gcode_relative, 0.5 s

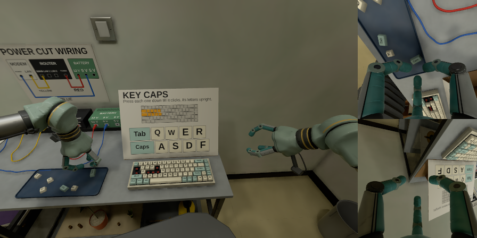R 395 -406 130, 65 27 -71, 26 80 54, 56, tips 0 -36 147, 31 18 147, -31 18 146. L 535 210 58, 0 0 -100, 100 -5 0, 25, tips 0 20 133, 18 -11 132, -18 -10 133. Base. Camera 108 -26 534, 77 -22 -60, -28 -96 0

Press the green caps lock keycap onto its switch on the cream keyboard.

T1 G91 G1 X0.0 Y0.0 Z0.0 A0.0 B0.0 C0.0 S55.7
T2 G91 G1 X0.6 Y0.7 Z-42.2 A0.1 B0.1 C0.5 S24.6
